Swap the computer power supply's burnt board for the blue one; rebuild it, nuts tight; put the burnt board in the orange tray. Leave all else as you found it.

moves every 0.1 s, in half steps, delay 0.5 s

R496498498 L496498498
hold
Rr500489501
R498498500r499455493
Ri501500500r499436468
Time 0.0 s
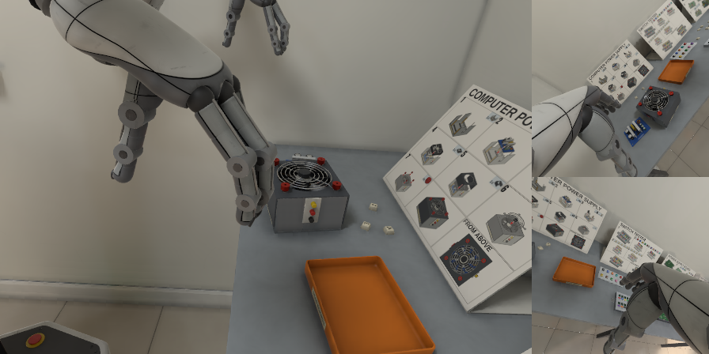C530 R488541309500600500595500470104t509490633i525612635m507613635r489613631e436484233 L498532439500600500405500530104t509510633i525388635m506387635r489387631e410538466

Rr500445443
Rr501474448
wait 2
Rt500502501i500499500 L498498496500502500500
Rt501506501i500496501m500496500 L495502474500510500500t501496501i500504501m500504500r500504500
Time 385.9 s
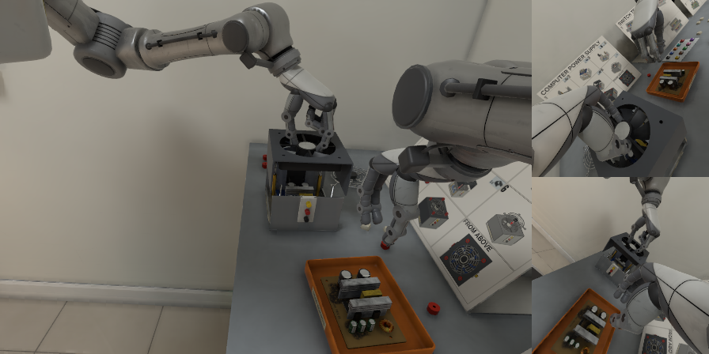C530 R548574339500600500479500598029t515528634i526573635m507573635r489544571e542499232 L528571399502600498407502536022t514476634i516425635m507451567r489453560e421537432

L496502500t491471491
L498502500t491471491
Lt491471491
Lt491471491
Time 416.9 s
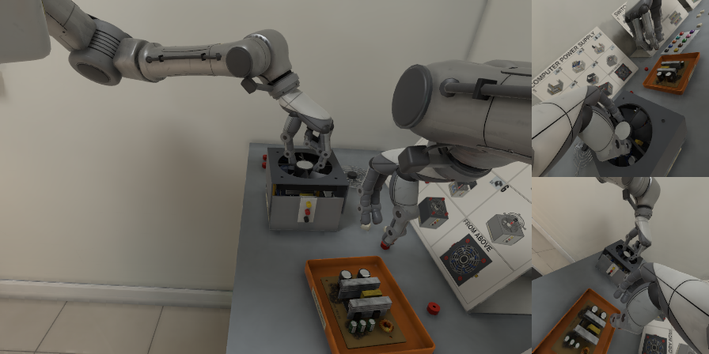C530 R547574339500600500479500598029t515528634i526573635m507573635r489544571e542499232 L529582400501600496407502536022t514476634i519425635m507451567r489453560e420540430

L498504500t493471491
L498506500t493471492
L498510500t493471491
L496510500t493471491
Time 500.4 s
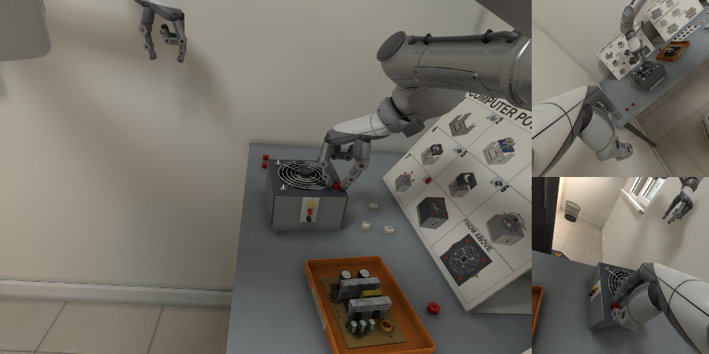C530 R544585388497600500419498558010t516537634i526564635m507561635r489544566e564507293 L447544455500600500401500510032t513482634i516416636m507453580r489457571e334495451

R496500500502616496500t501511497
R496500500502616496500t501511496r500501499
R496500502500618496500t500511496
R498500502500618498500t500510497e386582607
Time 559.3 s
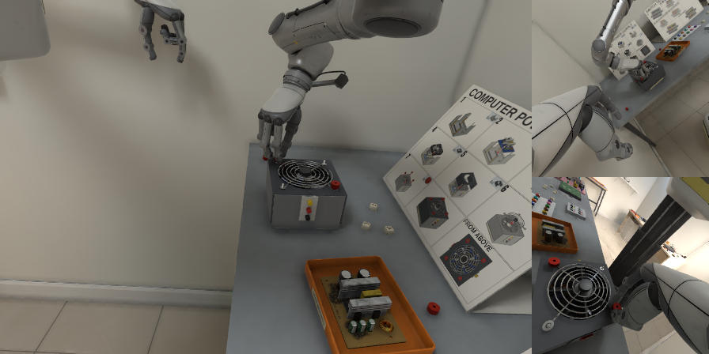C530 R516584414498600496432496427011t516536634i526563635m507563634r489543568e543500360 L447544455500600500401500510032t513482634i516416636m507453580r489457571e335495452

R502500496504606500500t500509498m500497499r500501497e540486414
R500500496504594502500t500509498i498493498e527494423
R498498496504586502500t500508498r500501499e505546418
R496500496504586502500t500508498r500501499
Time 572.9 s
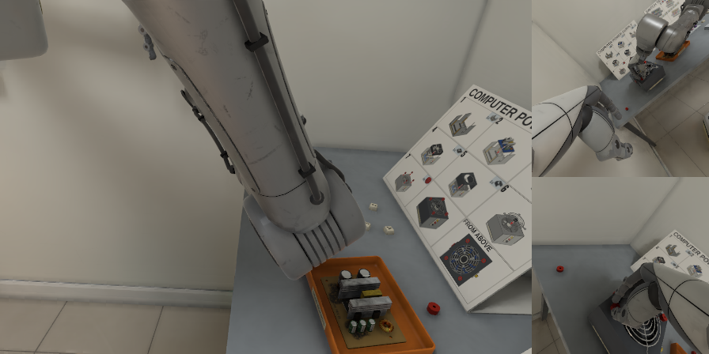C530 R516584413503600502590496543007t517539634i526562634m507562635r489545564e516556318 L447544455500600500401500510032t513482634i516416636m507453580r489457571e335496452

R502496498500450500500t500499500e557478466
R502496498500418500500t500499500i500501500m500502501
R502498496500396500500t500499500i500501500m500502500e613438436
R500498496500388502500t500499500i500502500m500502500
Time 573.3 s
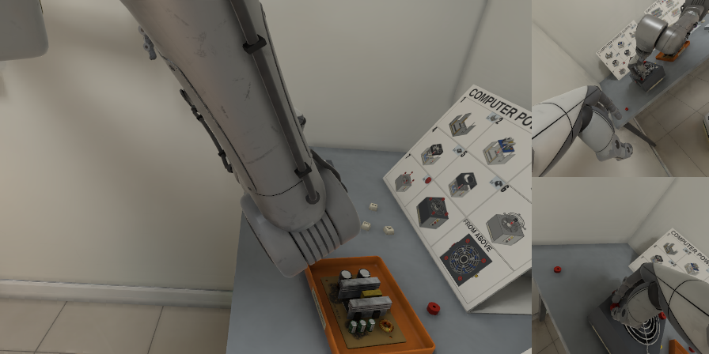C530 R516584413503600502591496542007t517539634i526562634m507561635r489545564e515556319 L447544455500600500401500510032t513482634i516416636m507453580r489457571e335496452

R500496496500388502500t499495500i500505500m500505500
R500496496502388504500t499494500i500507500m500506500r500499503e613380487
R500496498502390504500m499507500r500499505
R502496498500396504500i500502501m500503500r500499505
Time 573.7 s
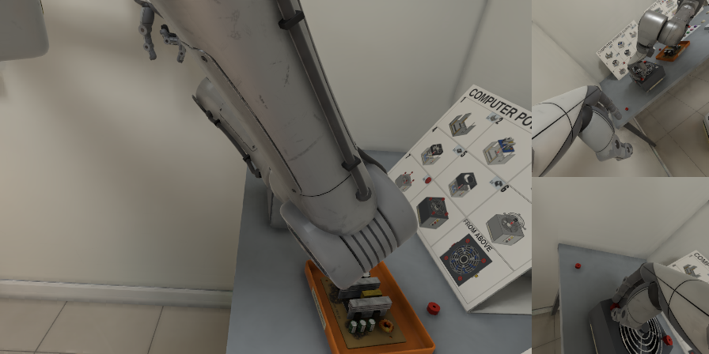C530 R516584414503600503564496577010t516537634i526563635m507563635r489545564e525552312 L447544455500600500401500510032t513482634i516416636m507453580r489457571e335496452

R502496498500402504500r500499504
R506494498500410504500e546358590
R508494500500416502500
R504494500498414502500r500500501
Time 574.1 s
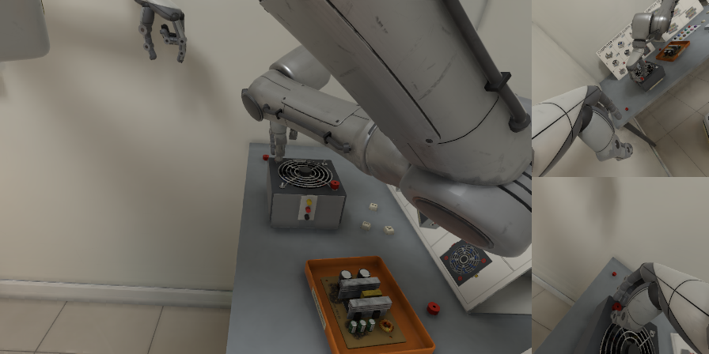C530 R516584413501600503489497599020t516533634i526569635m507568635r489544566e549533305 L447544455500600500401500510032t513482634i516416636m507453580r489457571e335495452

R498494498498404502500
R492492498498394504500
R494494500498388502500
R496496500498386502500e435510617
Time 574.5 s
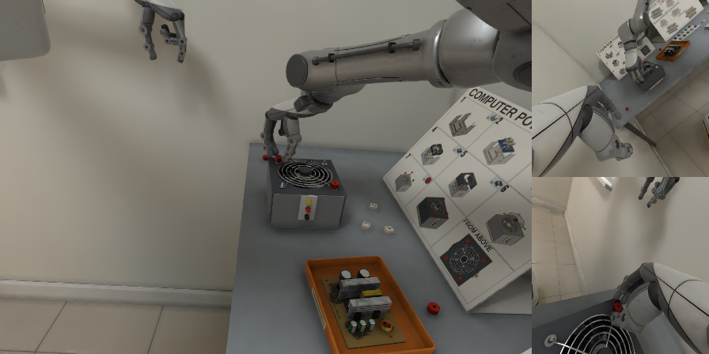C530 R516584413498600503429497570023t515531634i526570636m507570635r489543571e563504317 L447544455500600500401500510032t513482634i516416636m507453580r489457571e335495452

R496498500496386500500
R496496500496408498500
R498496498498450498500
hold
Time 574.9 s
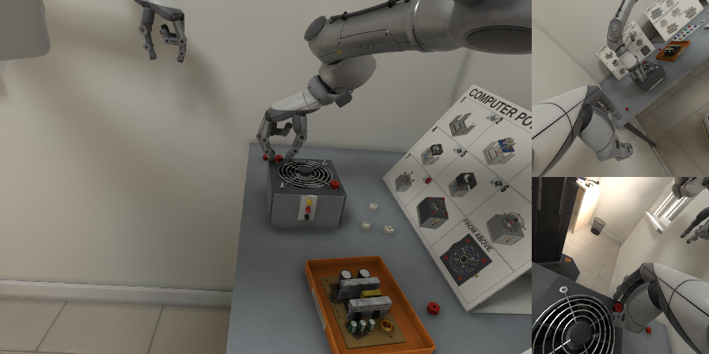C530 R516584413496600501400496508023t515531634i526570635m507570635r489543571e560499333 L447544455500600500401500510032t513482634i516416636m507453580r489457571e334495452

hold
hold
R498502498t500502501i500497500m499497500
R498504500498504500500t500503501i500495500m499495500
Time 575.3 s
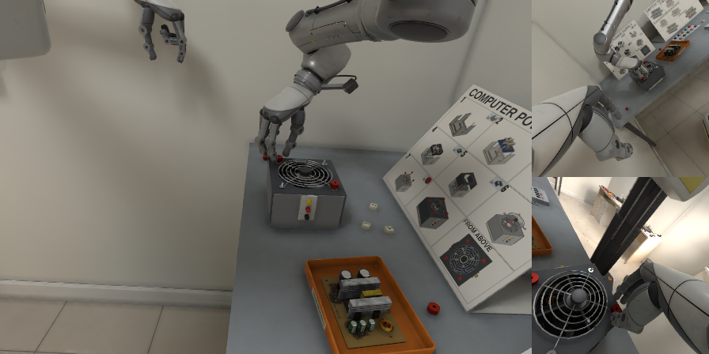C530 R516584414496600498419496442023t515531634i526570635m507570635r489543571e548500353 L447544455500600500401500510032t513482634i516416636m507453580r489457571e334495452

R500504498500506500500t501504500i500495500
R500500496500506500500t501506500i500494500m500495500
R500498494500508500500t500501500i500495500m500495500
R500498496500516500500e506496496
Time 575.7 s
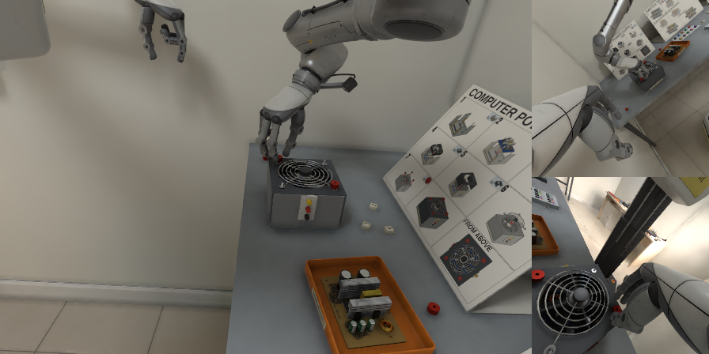C530 R516584413496600497420496440023t515531634i526570636m507570635r489543571e547500355 L447544455500600500401500510032t513482634i516416636m507453580r489457571e335495452

R500500496500536500500t501505498i499499499m500500499r500500499
R500498496502558500500t501510497i499498498m500499498r500500497
R500498496502584500500t501513496i499497498m500497498e545504426
R500498494502602500500t501512497r500500497
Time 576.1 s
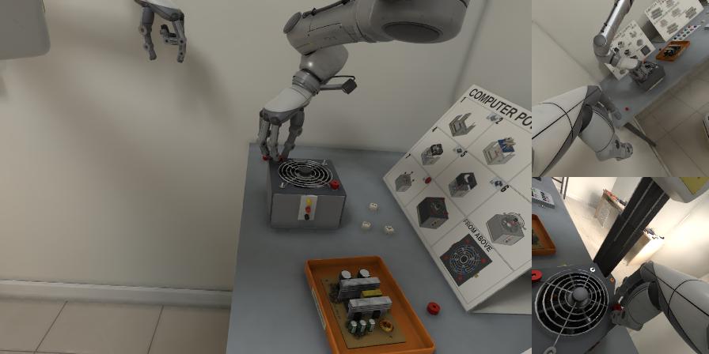C530 R516584414497600497418495443014t516534635i526563636m506564635r489543571e547501354 L447544455500600500401500510032t513482634i516416636m507453580r489457571e334495451

R500498494502610502500t501510497r500500497e552490404
R502500496502610500500t500509498i499497499m500495498r500500497
R502500496502598500500t500508498i499496499r500500497
R500500496504586502500t500507498r500501497e519516425
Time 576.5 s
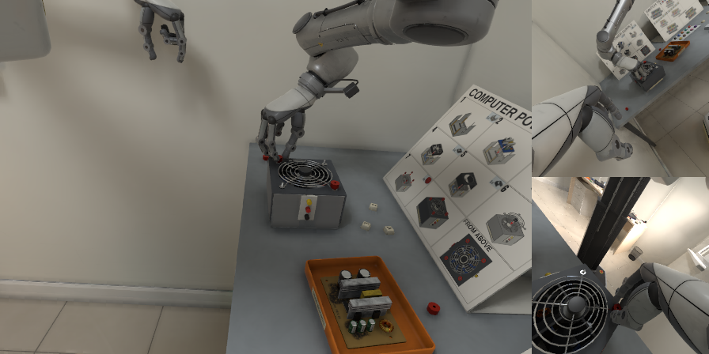C530 R516585414497600498402496480010t516536634i525560634m507563634r489543569e554500344 L447544455500600500401500510032t513482634i516416636m507453580r489457571e334495452

R498500494504582502500t500507498i499495499m499493498r500501497e499568414
R496500494504584502500t499504499i500498499m500496498
R498502496504588500500t499504499i500499500m500495498r500502499
R500504496504596498500t499502499r500501500
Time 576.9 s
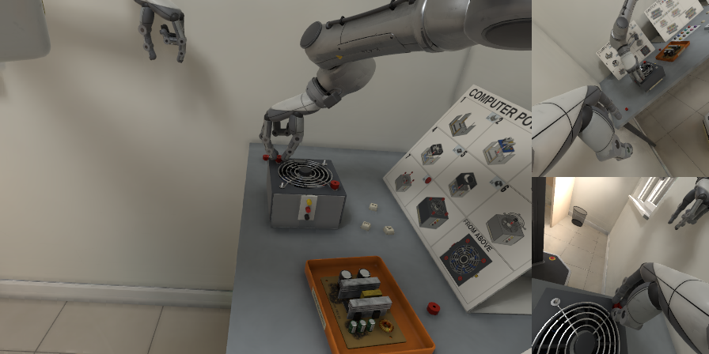C530 R516584414498600500411498546009t517538634i525561635m507564635r489543566e562498331 L447544455500600500401500510032t513482634i516416636m507453580r489457571e334495451

R500504496504606498500t499503499r500501501
R502504496502612498500t499502499i500501500
R502504496500614498500t498502500
R502504496500614496500t500503499i500501500m499497499r500499501
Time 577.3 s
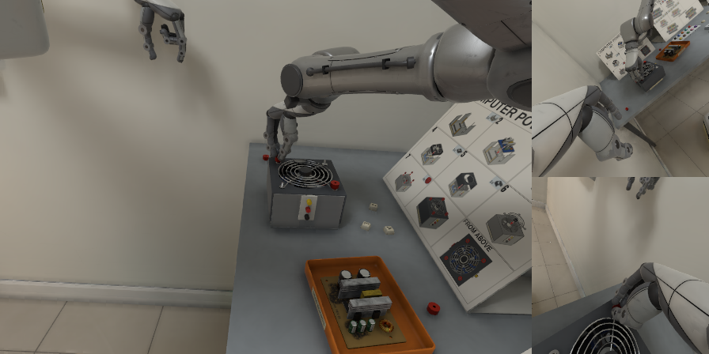C530 R516584413497600502453497588006t517539633i525558634m507564635r489544563e562507315 L447544455500600500401500510032t513482634i516416636m507453580r489457571e334495452

R502504496500612496500t500503499e381582561
R500504496498598496500t500503499
R500504496498578496500t500504499i500499500m500497499
R500504494498550498500t500504499r500501499e450516542
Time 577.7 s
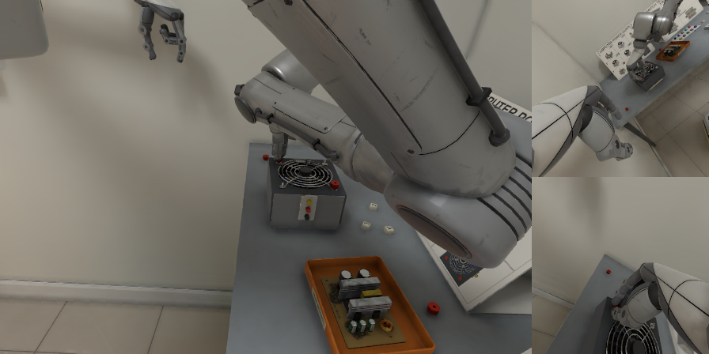C530 R516584414499600504525496597005t517540633i525558634m507564635r489546563e546536304 L447544455500600500401500510032t513482634i516416636m507453580r489457571e334495451

R502504494498522498500t500505499i499498500m500497499r500501498
Rt500505499m500496499
Rt500505499r500501498
Rt500503499m500497498
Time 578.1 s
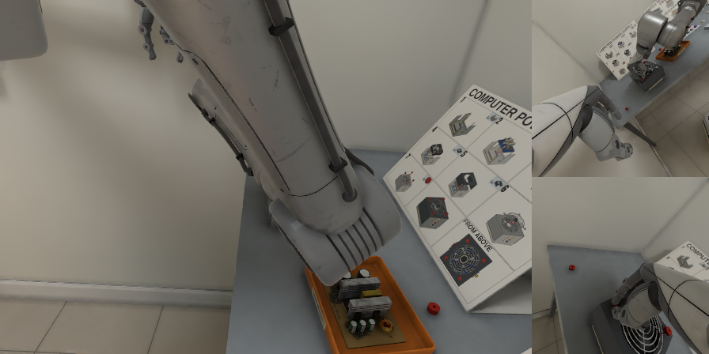C530 R516584414502600504583496555003t517542632i525558634m506563634r489545564e523553314 L447544455500600500401500510032t513482634i516416636m507453580r489457571e335496452

R500504494498490498500t499501499i500500499m500498498r499500500
R500500494498474500500t498494501i500506501m500503500r500498505
R502498494498444500500t498488502i501510501m500507501r500497507
R502498496500410500500t498487502i501511501m500508501r500498508e595454440
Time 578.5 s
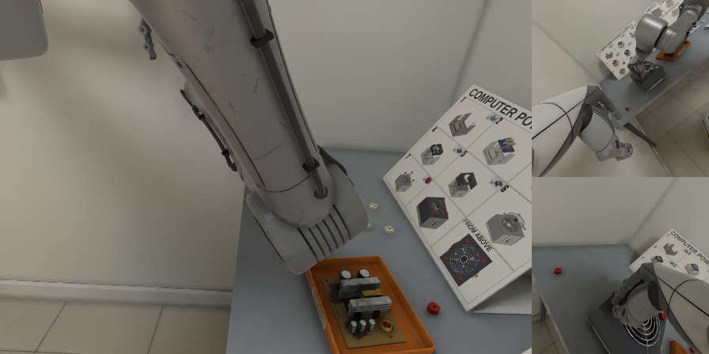C530 R516584414503600503591496542000t518544632i525558634m507562635r489546562e517555319 L447544455500600500401500510032t513482634i516416636m507453580r489457571e335496452

R502498496500390500500t498488502i501508501r500499506
R502498494500386502500t499495501e620410447
R502498496502386502500t500499500i500501500
R502496498502386504500
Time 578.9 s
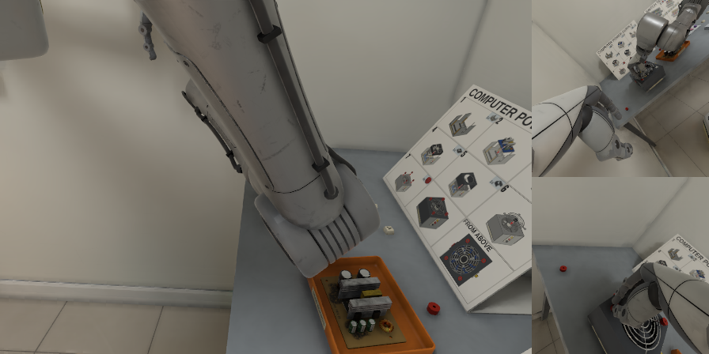C530 R516584414503600503584496554003t517543632i525561634m507563634r489545564e519555317 L447544455500600500401500510032t513482634i516416636m507453580r489457571e335496452

R502496498500390504500
R504496496500398504500
R504494496502406504500
R508494498500414504500
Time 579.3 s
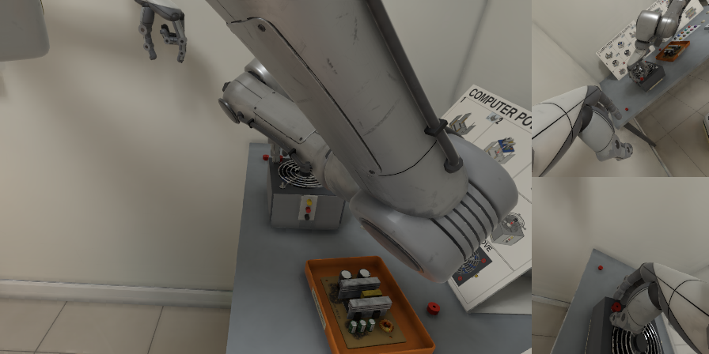C530 R516584413502600503524497597025t515530635i526571636m507570635r489543571e540542306 L447544455500600500401500510032t513482634i516416636m507453580r489457571e335496452

R510494500500420502500
R504494502500416500500e483486573
R496494498498400502500
R494494496498388502500
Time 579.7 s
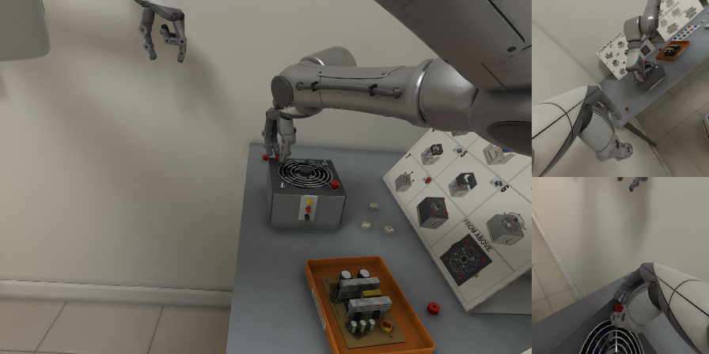C530 R515584413499600503450497586022t516532634i526570635m507570635r489543572e560515310 L447544455500600500401500510032t513482634i516416636m507453580r489457571e334495452

R496494500498384502500
R496496500496406502500
R496496500496448502500
hold
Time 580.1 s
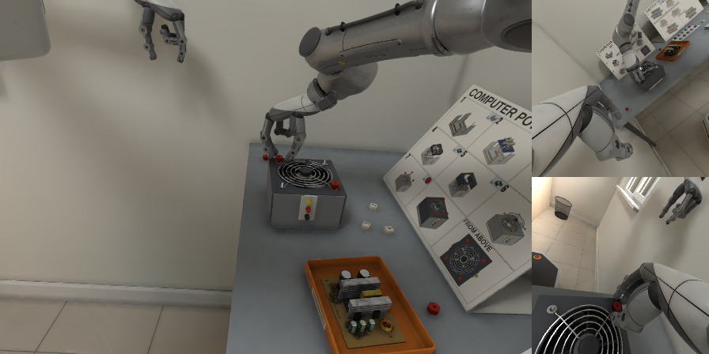C530 R517584413497600502409497542023t515531634i526570635m507570635r489543572e563497326 L447544455500600500401500510032t513482634i516416636m507453580r489457571e335495452

hold
R502498496500500498500
R500498498
hold
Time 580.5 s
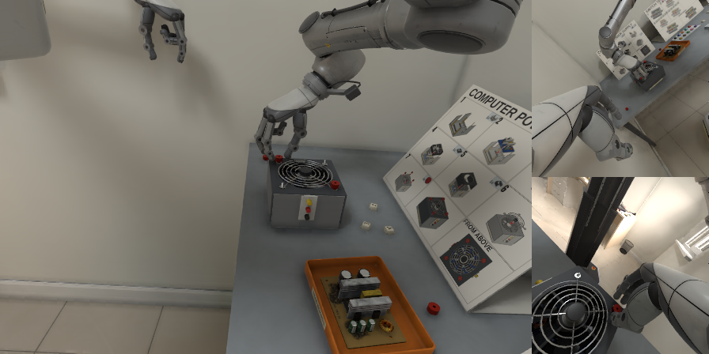C530 R516584413495600499404495473023t515531634i526570635m507570635r489543572e554502344 L447544455500600500401500510032t513482634i516416636m507453580r489457571e334495452

hold
R502502500500502500500t500502500i500497500m500497500
R504506500500504500500t501504500i500495500m500495500
R502504500500506500500m500495500
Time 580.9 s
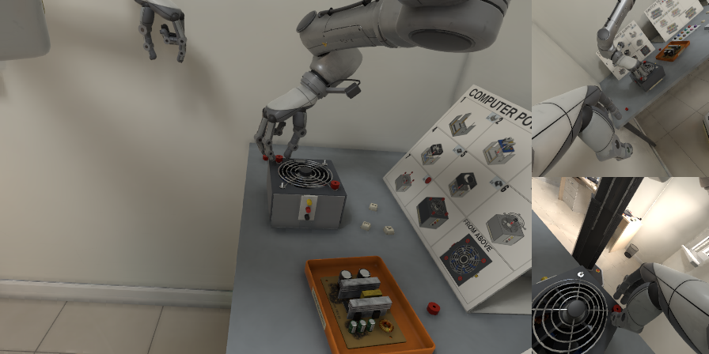C530 R516584413496600498405496470023t515531634i526570635m507570635r489543572e552502346 L447544455500600500401500510032t513482634i516416636m507453580r489457571e334495452

R500500498502506500500t500503500i500495500m500495500
R500498496502508500500t500503500i500495500m500495500
R500498496500516500500i500495500e506496492
R500498498500536500500t500502499i499500499m500499499r500500499
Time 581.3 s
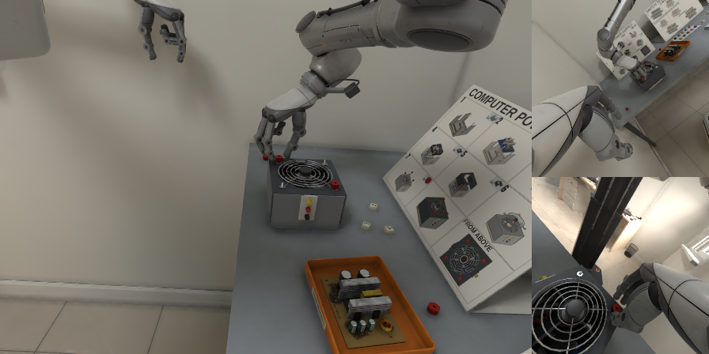C530 R516584414496600498404496471021t516532634i526569635m507569635r489543572e552502347 L447544455500600500401500510032t513482634i516416636m507453580r489457571e334495451

R500498498500558500500t500507498i499499499m500498498r500500497
R502498496502576500500t501511496i499497498m500497497e537498431
R502500494502588500500t501510497r500500497
R502500494502590500500t500509498i499495499m500496499r500500497
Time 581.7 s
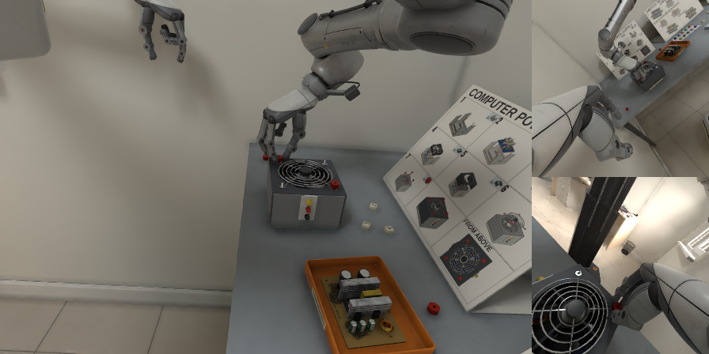C530 R516585414496600499403496476012t516535634i526563636m507564636r489543572e553502345 L447544455500600500401500510032t513482634i516416636m507453580r489457571e334495452

R500500496502586500500t500507498i498494498r500500497
R498500496504582502500t500507498r500500497e513522432
R496500496504580502500t500507498r500501497e495568420
R496500496504582500500t500508498r500501497
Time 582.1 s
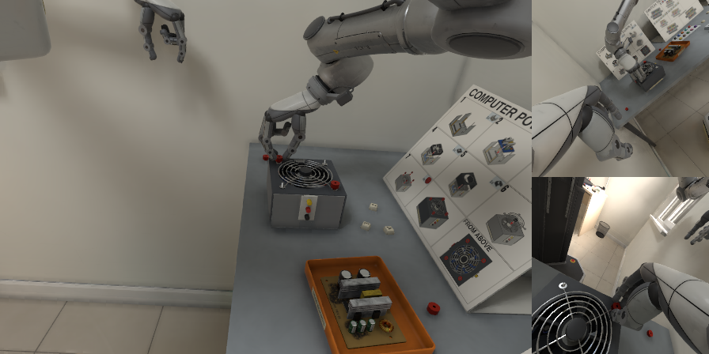C530 R517585414497600500402497520010t516537633i526564635m507562634r489543569e558501336 L447544455500600500401500510032t513482634i516416636m507453580r489457571e334495452

R498502496504588500500t500506498i500497499m500498499r500501497
R498502498504594500500t499504499i500499500r500501498
R498504498502596498500t499503499i500501500r500501500
R500504498502592498500t499503499r500501501
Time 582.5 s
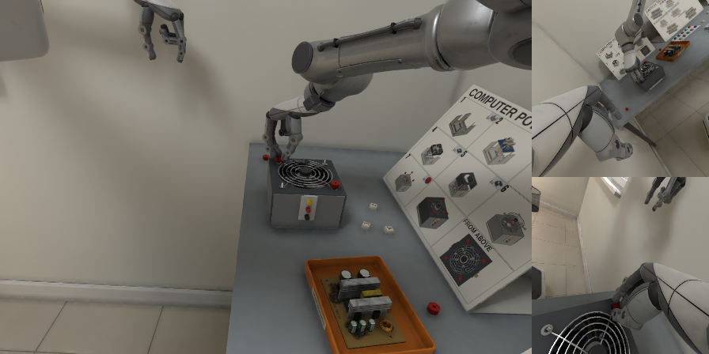C530 R516584414497600502437497577009t516537633i525562635m507562635r489543565e563504318 L447544455500600500401500510032t513482634i516416636m507453580r489457571e334495452

R500504498502580498500t499503499r500500502
R498504498500560498500t500504499i500499500
R498504498500532496500t500505499
Rt500504499
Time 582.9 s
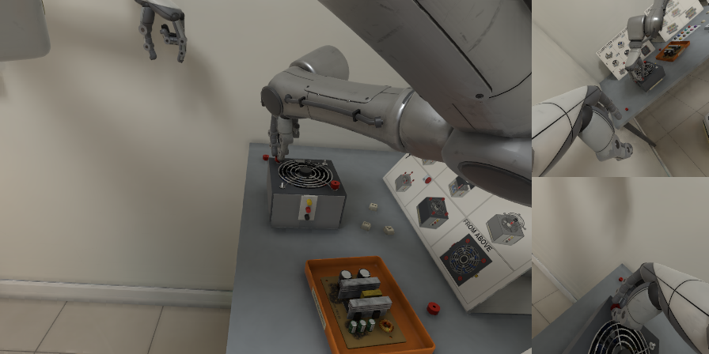C530 R516584414498600504488496599007t517538633i525561634m507561634r489545562e555524307 L447544455500600500401500510032t513482634i516416636m507453580r489457571e334495452

Rt500504499
Rt500504499
Rt500503500
Rt500501500m500499500
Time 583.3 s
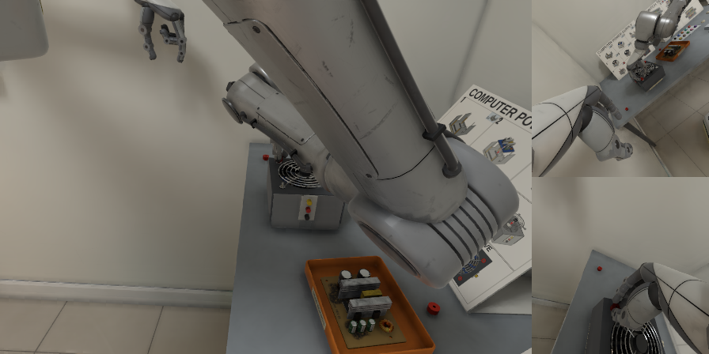C530 R516584414500600504537496593008t516538633i525561634m507561634r489545564e539542305 L447544455500600500401500510032t513482634i516416636m507453580r489457571e335495452

Rt500499500i500501500m500501500
hold
Rt500499500i500502500m500502500
Rt500499500i500502500m500502500
Rt499496499i500505500m500505500
Rt499493500i500510501m500509501r500499503
Rt499491500m500509501r500499505
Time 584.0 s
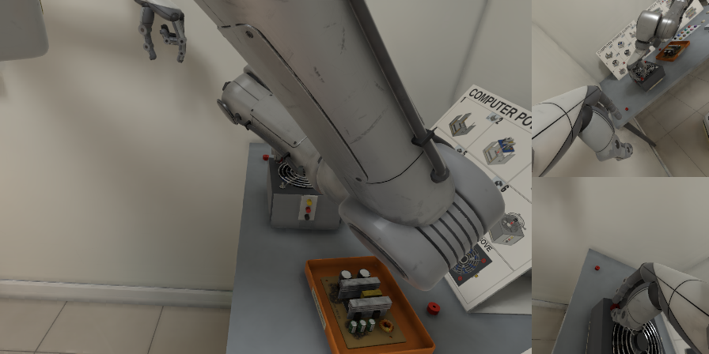C530 R516584414501600505538495592009t516536634i525561634m507561634r489545564e538544306 L447544455500600500401500510032t513482634i516416636m507453580r489457571e335496452

Rt499495501r500499506
R500492498t500499501
R500480498500498500500
R500470504500492500500r500500501
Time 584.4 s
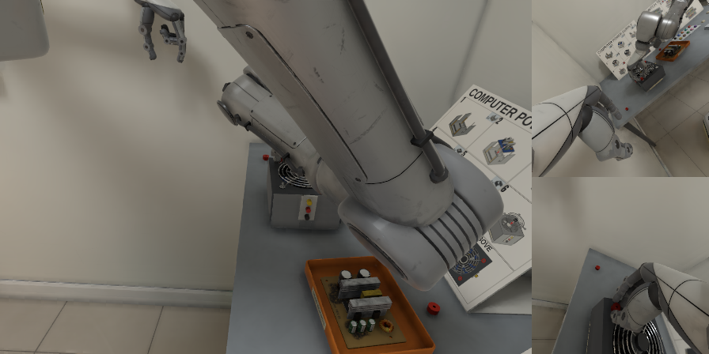C530 R516585414502600504538495592015t516533633i525565634m507565634r489545564e537544306 L447544455500600500401500510032t513482634i516416636m507453580r489457571e335495452

R497474520500482500500t500501500
R494482542500472500500r500500501
R491490568500466500500
R491494584500464502500
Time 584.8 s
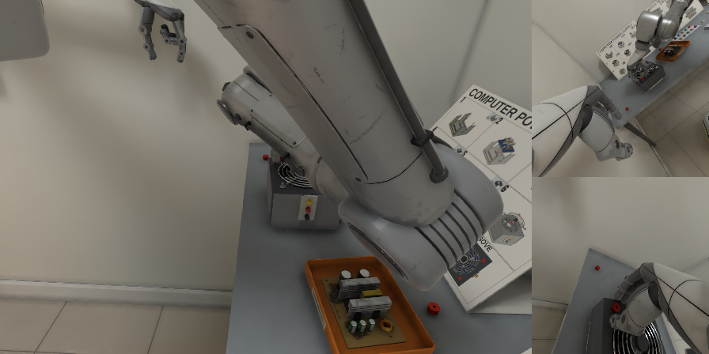C530 R516583414502600504538495592029t515528634i525573635m507572635r489544570e538544306 L447544455500600500401500510032t513482634i516416636m507453580r489457571e335495452

R488496590500464502500
R488496588502462500500
R488496588502460500500
R489498584502460502500
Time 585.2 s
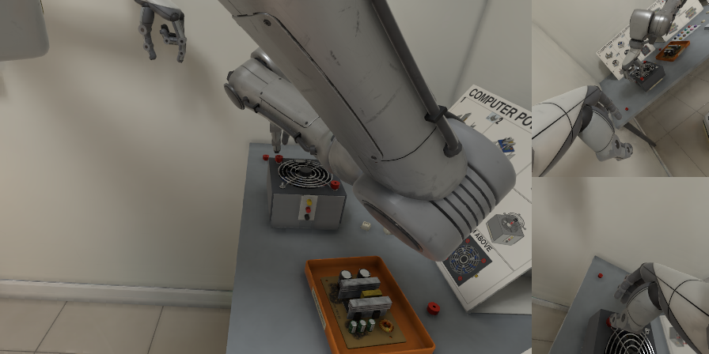C530 R515579421501600504524496597028t515528634i525573635m507572635r489544571e541540310 L447544455500600500401500510032t513482634i516416636m507453580r489457571e335495452

R489506580502460502500e496442588
R491516568502462500500
R494534550502462500500
R497550532502462502500
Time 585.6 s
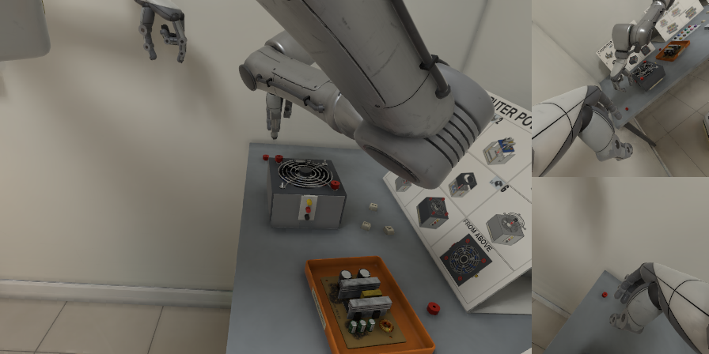C530 R513579439500600504497496600028t515528634i525573635m507572635r489544571e544532327 L447544455500600500401500510032t513482634i516416636m507453580r489457571e335495452

R499562514502464502500
R500560502502470500500
R500548498502478500500
R500530498502486500500
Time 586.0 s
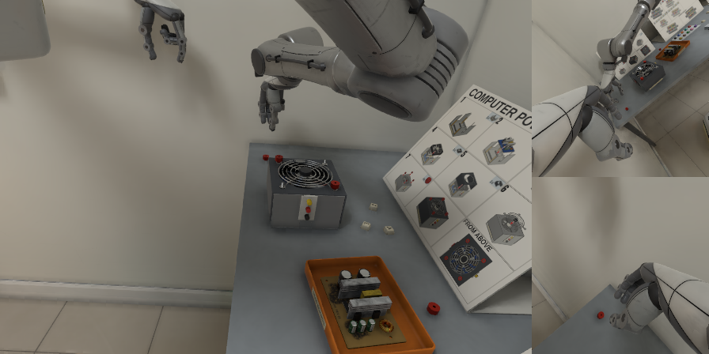C530 R511584456499600503465497594028t515529634i525573635m507572635r489544571e542519347 L447544455500600500401500510032t513482634i516416636m507453580r489457571e335495452

R500514496500492500500
R502506496
hold
R498498496
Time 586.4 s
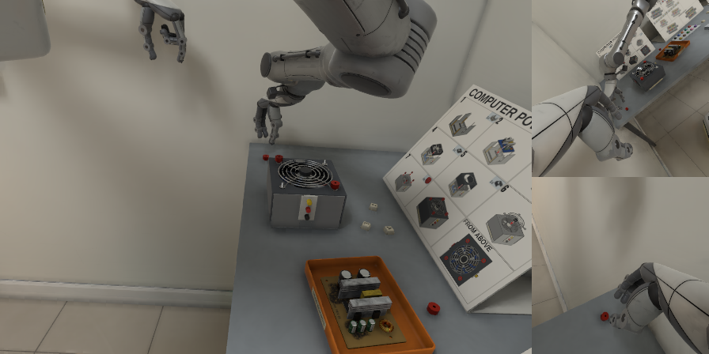C530 R511596459497600503446496584028t515529634i525573635m507572635r489544571e537517355 L447544455500600500401500510032t513482634i516416636m507453580r489457571e335495452

hold
hold
hold
hold
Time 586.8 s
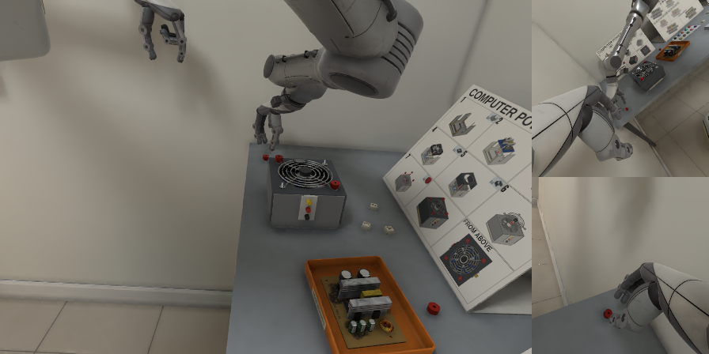C530 R511598459497600503443496582028t515529634i525573635m507572635r489544571e535518356 L447544455500600500401500510032t513482634i516416636m507453580r489457571e334495452

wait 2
R500512496
R500526496
R500532496
R500528496
R500524496
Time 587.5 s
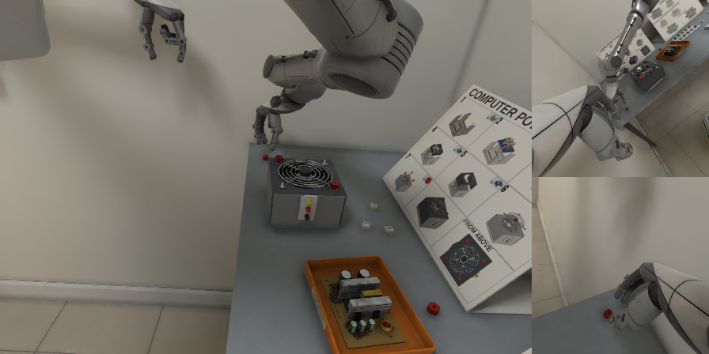C530 R510598459497600503443496582028t515529634i525573635m507572635r489544571e535518356 L447544455500600500401500510032t513482634i516416636m507453580r489457571e334495452

R500518498
R500510498
hold
hold
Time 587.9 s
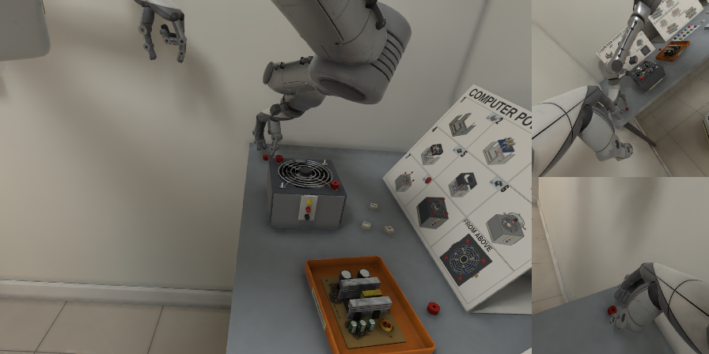C530 R511604459497600503443496582028t515529634i525573635m507572635r489544571e533520357 L447544455500600500401500510032t513482634i516416636m507453580r489457571e334495452

hold
Rt501504500i500498500m500497500
Rt501505500i500496500m500496500
Rt501505500m500496500
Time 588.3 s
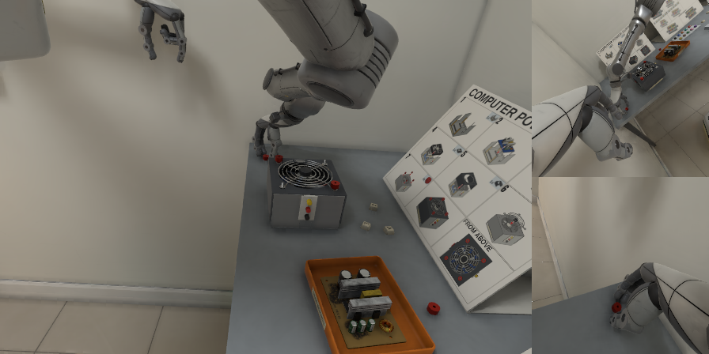C530 R511608459497600503443496582028t515528634i525573635m507572635r489544571e530522358 L447544455500600500401500510032t513482634i516416636m507453580r489457571e335495452

Rt501505500i500496500m500496500
Rt501504500i500496500m500496500
Rt501504500i500496500m500496500
Rt501504500i500496500m500496500
Rt500499500i500495500m500496500
Rt500503499i500499500m500499500
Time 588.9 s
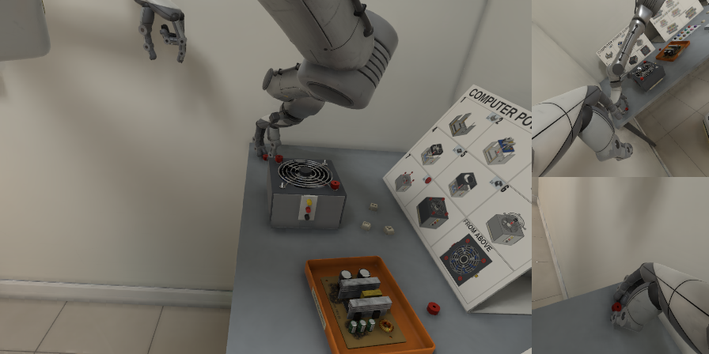C530 R511608459497600503443496582020t516533634i525570635m507569635r489544571e530522358 L447544455500600500401500510032t513482634i516416636m507453580r489457571e335495452

Rt501508498i500498499m500498499r500500498
Rt501514496i499498498m500498498r500500497
Rt501512496i499496498m500496498r500500497
R498490496t501511497i499493498m500495498r500500497
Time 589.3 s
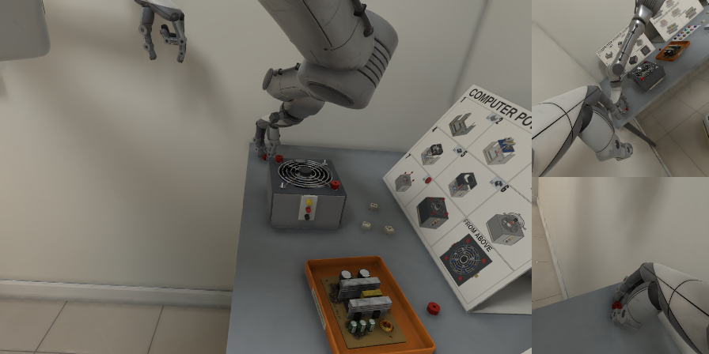C530 R511608459497600503443496582013t516537635i525566635m507565635r489544571e530522358 L447544455500600500401500510032t513482634i516416636m507453580r489457571e335495452

R500476496502498500500t500509497i499492498r500500497
R500458496502492500500t500509497r500500497
R500440496500480500500t501510497r500500497
R500426496500470500500e517456521
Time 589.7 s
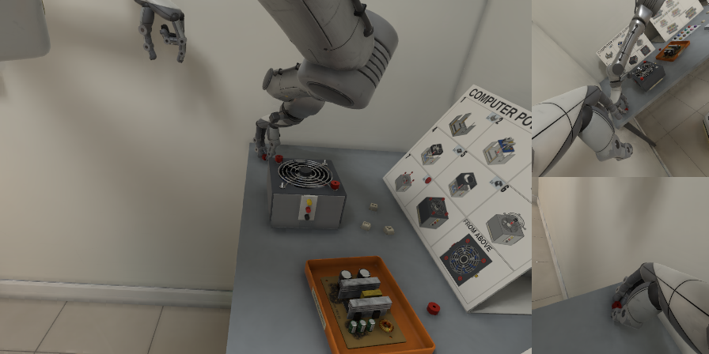C530 R511608459497600503443496582011t517538634i526566635m507564635r489544570e530522358 L447544455500600500401500510032t513482634i516416636m507453580r489457571e335495452

R500418496500464500500t501511497r500501497e515450525
R502416494500462500500t501511497r500501497
R506422488498460502500t501511497
R515436475498460502500t501511496r500501498
